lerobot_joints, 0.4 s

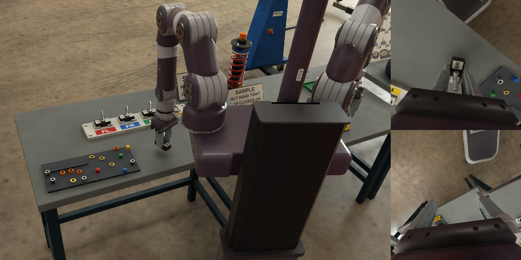R joints 40 21 14 131 0 14 -40, 269 -366 229, 0 0 -100, 0 100 0, 94. L joints 19 33 56 94 6 -3 18, 311 276 56, 0 1 -100, -68 73 1, 30. Torso joints 885. Base. Camera -859 378 1013, 78 -15 -60, -12 -99 9
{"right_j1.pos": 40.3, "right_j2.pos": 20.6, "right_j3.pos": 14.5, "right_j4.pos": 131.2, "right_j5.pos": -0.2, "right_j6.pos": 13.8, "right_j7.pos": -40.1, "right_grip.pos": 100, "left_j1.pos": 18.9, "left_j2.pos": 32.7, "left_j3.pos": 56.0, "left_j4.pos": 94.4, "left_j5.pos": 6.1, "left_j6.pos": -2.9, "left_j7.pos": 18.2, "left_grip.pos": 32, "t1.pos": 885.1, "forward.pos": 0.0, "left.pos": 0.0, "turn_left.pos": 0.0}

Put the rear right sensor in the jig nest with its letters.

{"right_j1.pos": 40.4, "right_j2.pos": 19.7, "right_j3.pos": 14.1, "right_j4.pos": 131.5, "right_j5.pos": -0.1, "right_j6.pos": 14.7, "right_j7.pos": -40.3, "right_grip.pos": 100, "left_j1.pos": 10.8, "left_j2.pos": 42.6, "left_j3.pos": 42.2, "left_j4.pos": 82.8, "left_j5.pos": -0.6, "left_j6.pos": 12.4, "left_j7.pos": 61.7, "left_grip.pos": 23, "t1.pos": 880.5, "forward.pos": 0.1, "left.pos": 0.2, "turn_left.pos": 0.0}
